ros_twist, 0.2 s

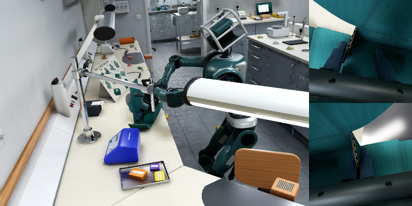R 555 -103 898, 63 -8 -77, -13 -99 0, 2. L 572 60 924, 52 -13 -84, -17 -98 5, 52. Base. Camera 299 1735 1715, 9 -92 -39, -99 -7 -8

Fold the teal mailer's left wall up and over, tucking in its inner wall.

right_twist: {linear: {x: 0.000, y: 0.000, z: 0.000}, angular: {x: 0.00, y: 0.00, z: 0.00}}
right_gripper: {position: 0.000}
left_twist: {linear: {x: 0.002, y: 0.002, z: -0.007}, angular: {x: 0.06, y: -0.01, z: -0.01}}
left_gripper: {position: 0.052}
cmd_vel: {linear: {x: 0.000, y: 0.000}, angular: {z: 0.00}}
